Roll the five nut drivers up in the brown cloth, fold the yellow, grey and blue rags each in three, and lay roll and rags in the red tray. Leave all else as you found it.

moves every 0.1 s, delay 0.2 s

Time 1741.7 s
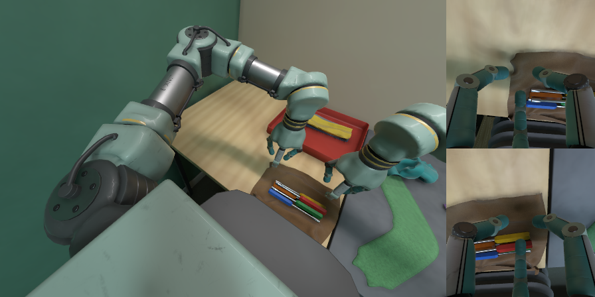C550 R580602297500600501524501403039t500472647i524514646m476514647e618525240 L545602324501600499600499498039t500528647i524486647m476486646e482530353

R501511500500496500500 L506511493500507500500
R501513500500498500500 L504513495500503500500
R500513500 L503513497
R499512499 L502511497
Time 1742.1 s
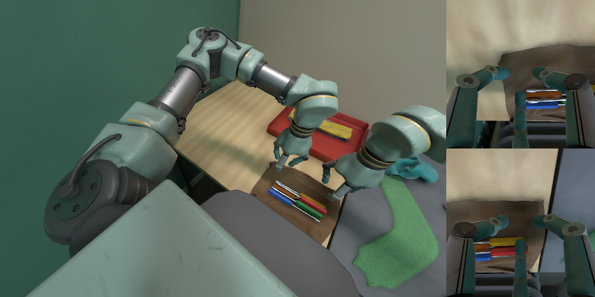C550 R581605297500600500533500406039t500472647i524514646m476514647e618526241 L548604321500600500599500483039t500528647i524486647m476486646e487531352

R499509499 L501510498
R499507499 L500508498
R499505499 L500506499
R499505499 L500504499
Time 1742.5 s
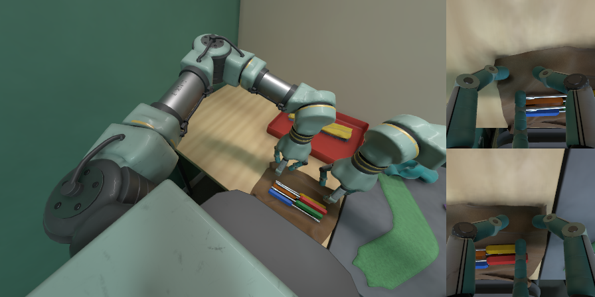C550 R581609297500600500534500406039t500472647i524514646m476514647e618529242 L550609320500600500598500482039t500528647i524486647m476486646e489534352

R499504499 L500504499
R500504500 L500504499
R500504500 L500504499
R500504499 L500504499
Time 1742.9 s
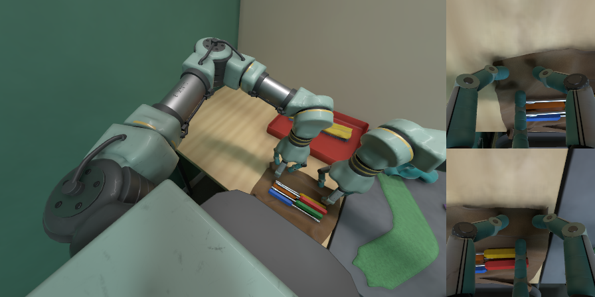C550 R581612297500600500534500406039t500472647i524514646m476514647e618531242 L550611320500600500598500482039t500528647i524486647m476486646e489536352

R499503499 L499503499
L499502499
hold
hold
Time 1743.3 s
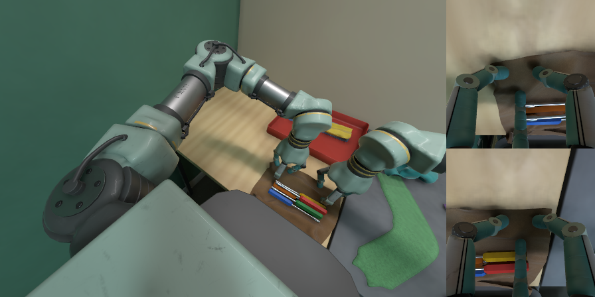C550 R581613297500600500534500406039t500472647i524514646m476514646e619532242 L550613320500600500598500482039t500528647i524486646m476486646e490537352

L499500499
R500501500 L500500500
R501501500 L501500501
R502501501 L502500502i500499500
R502501502m499500500 L502500503t500501499
R503501503t500499500 L503500504
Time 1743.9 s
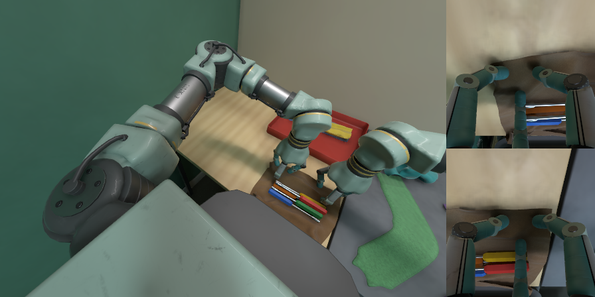C550 R581613298500600500534500406039t500472646i524514646m476514646e619532243 L550613320500600500598500482039t500528647i524486646m476486646e490537352

R503501503 L503500504t500501500i501500501
R503501503m500500501 L503500504i502500501m499500500
R503501503i501500501 L503500504
R503501503 L503500505
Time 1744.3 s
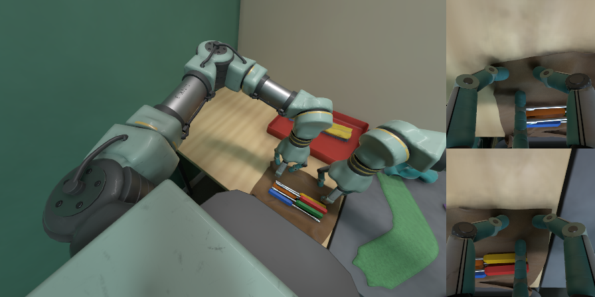C550 R582613299500600500534500406040t500472646i524514646m475514646e619532243 L552613321500600500598500482040t500528646i523486646m476486646e490537352

R503501503m502500500 L503500505i503500501m500501501
R503502503m502499500 L503500504
Rm503499500 L503500503
R502502501i501500500
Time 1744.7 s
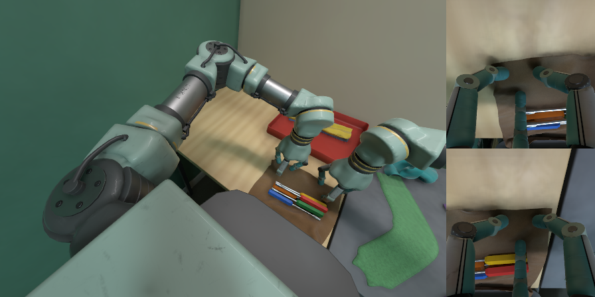C550 R583613300500600500534500406041t500472646i524514647m474515647e618532243 L553613323500600500598500482040t500528646i523486646m475486646e491537352

Rm503499500
Lm501501500
Ri502501500
hold
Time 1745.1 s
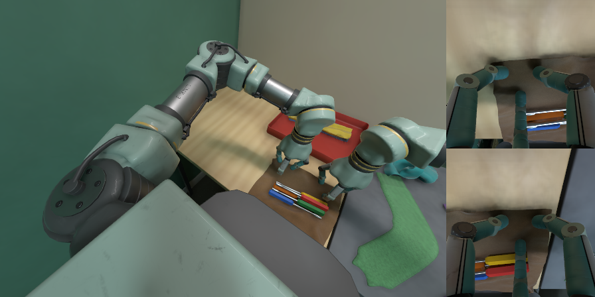C550 R584613301500600500534500406040t500472646i523514646m475514647e618532244 L554613324500600500598500482041t500528646i524486647m475486647e491537352

Rt500501500
R501501500 L500501502
R501501501 L501500503
R502501502 L503500504m501500499
R502501503m502500500 L504500505
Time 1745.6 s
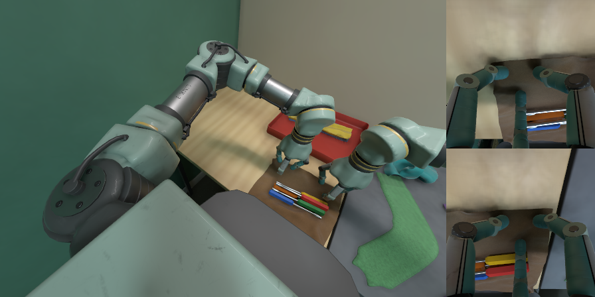C550 R584613301500600500534500406040t500473646i525514646m476514647e618532244 L554613324500600500598500482040t500528646i524486647m476486647e491537352

R503501503t500499501 L504500506
R503501503i500500501 L504500506
R503501503 L504500506m499500500
R503501503 L505500506
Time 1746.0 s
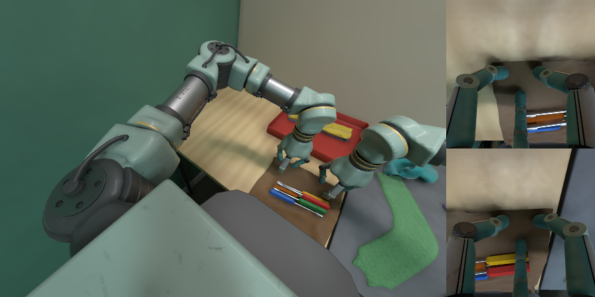C550 R585613302500600500534500406040t500473647i525514646m476514647e618532244 L555613326500600500598500482040t500528646i524486647m477486646e492537351

R503501503i501499500 L505500506
R503501504t500498500 L505500506
R503501504 L504500506
R504501504 L504500506
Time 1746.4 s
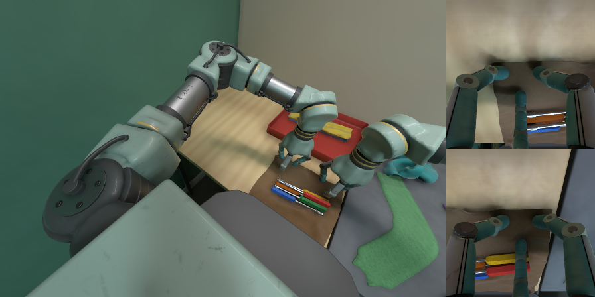C550 R586613303500600500534500406039t500473647i524514647m476514647e618532244 L557613328500600500598500482040t500528646i524486646m476486646e493537351

R504501504m501499500 L504500506i503499501
R504501505 L505500506
R504501505 L505500507
R505501505m500499500 L505500507
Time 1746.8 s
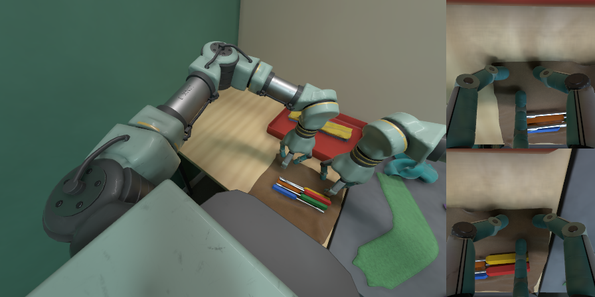C550 R587613305500600500534500406040t500472647i524514646m476514647e617533245 L559613330500600500598500482040t500528646i524486646m476486646e493537351

R505501506 L504500507
R505501506 L504500506
R504501506 L504500506
R505501506 L504500506
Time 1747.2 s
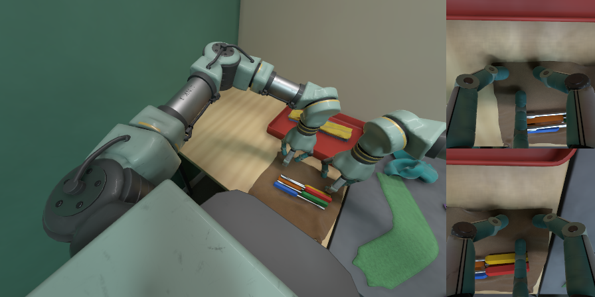C550 R589613307500600500534500406040t500472647i524514646m476513647e617533246 L561613333500600500598500482040t500528646i524486646m476486646e494537350

R505501506m501501500 L504500506i504500501
R505501505t500500501i501501501 L504500506
R504501504t500501500 L503500505
R503501503 L503500504
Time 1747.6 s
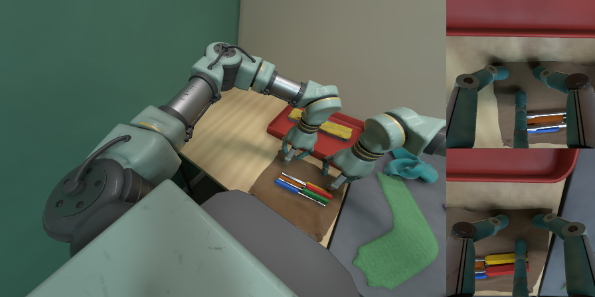C550 R591613310500600500534500406040t500472647i524514646m476514647e616533247 L562613335500600500598500482040t500528646i524486646m476486646e495537350

R502501502t500499500
R501501501t500499500 L501500501i503499501
hold
Rm500500499
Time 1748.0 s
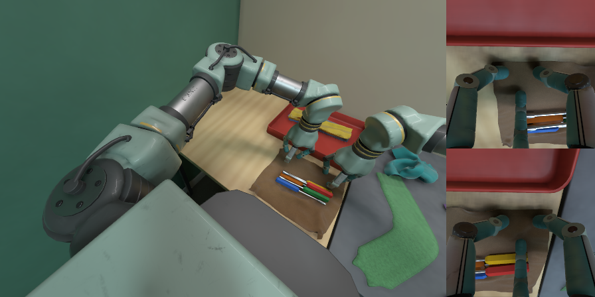C550 R592613311500600500534500406039t500472647i524514647m476514647e616533248 L563613336500600500598500482040t500528646i524486646m476486646e496538350

Li503499501
hold
Ri502499500m499500500
hold
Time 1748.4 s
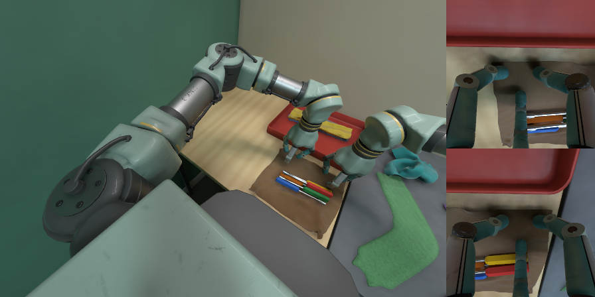C550 R592613311500600500534500406039t500472647i523515647m476514646e616533248 L564613336500600500598500482040t500528646i524486646m476486646e496538350

R499499499i503499500m500500501 L499498500
R499497499m500500501 L499496500
R499494499 L499493500
R499492499i500501500 L499491499
R499490498i499501500 L498490498i499500499
R499490497500499500500 L497491498500501500500i498500499
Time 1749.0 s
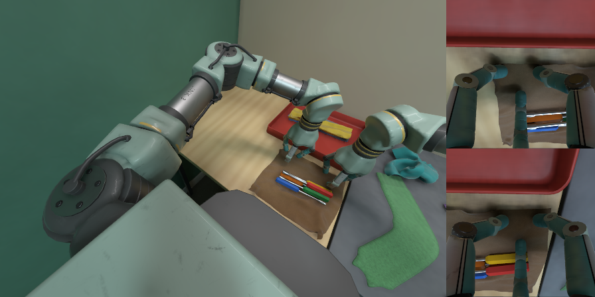C550 R592612311500600500534500406041t500472647i526513647m476514647e615533248 L563612336500600500598500482042t500528646i527485647m476486646e496537349

R498490496i499500500 L496491497500502500500
R497491494500498500500 L494491496
R496491492500497500500 L491490494500503500500i499501500
R496489490500496500500 L488489492500504500500
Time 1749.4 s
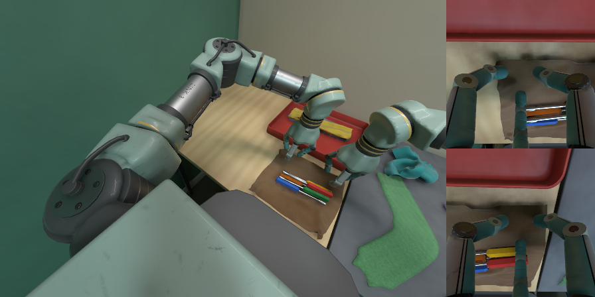C550 R591609310500600500535500406040t500472647i525514646m476514647e615531247 L562609336500600500598500481041t500528646i525485646m476486646e495535349

R495488488500495500500 L485489491500505500500
R494487487500494500500 L484488490500506500500
R493488486500494500500 L483488490500506500500
R493488486500493500500 L483488489500507500500
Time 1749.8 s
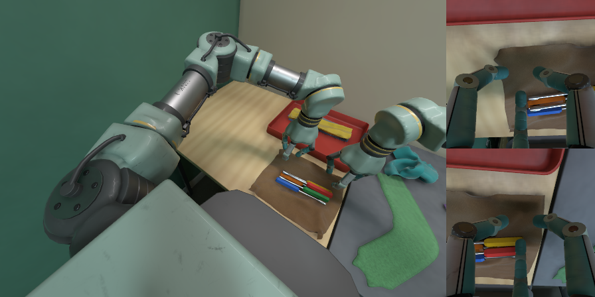C550 R590606307500600500540500408040t500472647i524514646m476514647e616528244 L558606333500600500597500476040t500528646i524486646m476486646e492532350

R491490484500492500500 L482490488500508501500
R489492482500490500500 L482493486500510501500
R486495479500488500500 L480495484500512500500
R483497477500486500500 L478498481500514500500
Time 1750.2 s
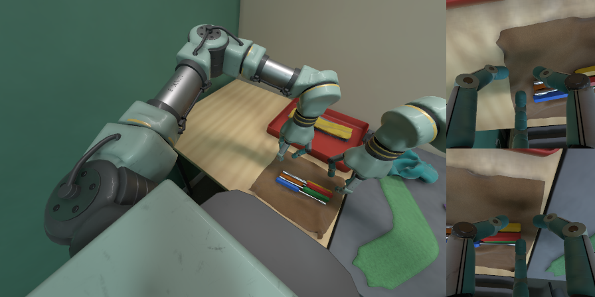C550 R587602302500600500548500412040t500472647i524514646m476514647e618525241 L552602330500600500594500467040t500528646i524486646m476486646e487529351

R480499474500484500500 L476499479500516500500
R479500472500483500500 L474500478500517500500
R479500471499482500500 L473500477500518500500
R479499471499482500500 L473499477500518500500
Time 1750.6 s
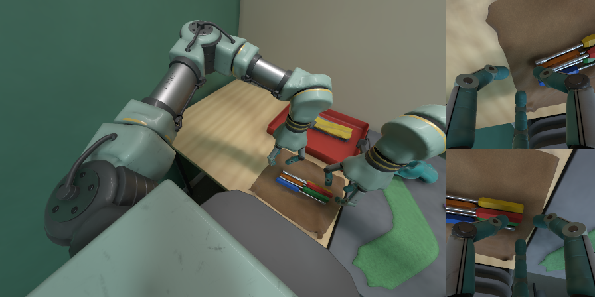C550 R581602293500600501563500422040t500472647i524514646m476514647e619523238 L544602323500600500587500451040t500528646i524486646m476486646e483528352

R480499473499483500500 L475499478500517500500
R481499475500484501500 L477499479499516501500
R482501478500486501500 L479500481499514501500
R484502480500488501500 L481501483500512501500
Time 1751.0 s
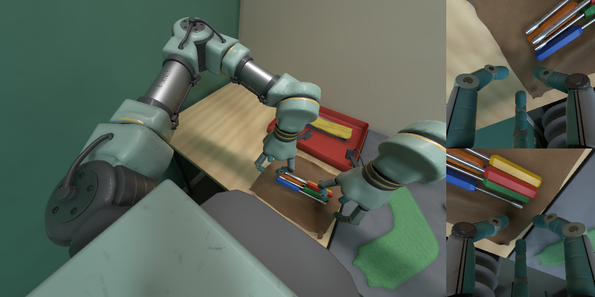C550 R574602284501600500579500438040t500472647i524514646m476514647e620522235 L535602315501600500574500433040t500528646i524486646m476486646e479526353

R486504482500491500500 L484504485500509500500
R487505485500493500500 L486506486500507500500
R488507486500494500500 L488508487500505500500
R489508487499495500500 L489508487500505500500
